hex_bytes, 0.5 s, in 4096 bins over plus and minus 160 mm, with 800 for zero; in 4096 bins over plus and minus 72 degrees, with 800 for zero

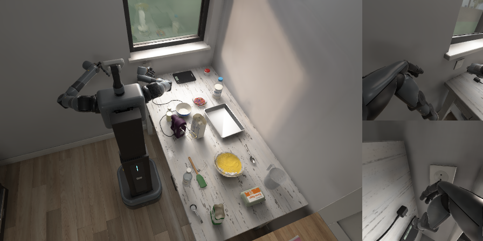R -184 1443 1719, 76 63 18, -34 15 93, 50, tips 17 14 123, 27 81 125, 6 81 124, -13 40 66. L -573 1295 1569, 59 80 12, 18 1 -98, 96, tips 17 13 122, 29 -105 124, 6 -107 125, -18 -107 121. Base. Camera 1552, 5 78 62, 100 -6 0

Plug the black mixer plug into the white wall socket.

8118438E681280180D6898007EE8018008008008008008007FF800810800800800800800800000800800800800800800800800800800800800800800800
